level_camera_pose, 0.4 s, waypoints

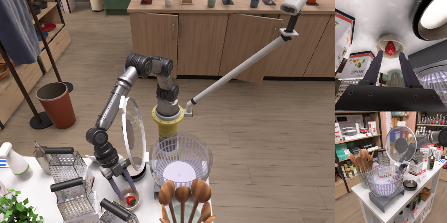R -148 771 412, 33 89 -30, 73 -4 68, 41. Camera 828, 0 68 74, 100 0 0
R463693353533589470573496568041

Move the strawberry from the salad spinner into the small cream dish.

R460678363536585461583490555060
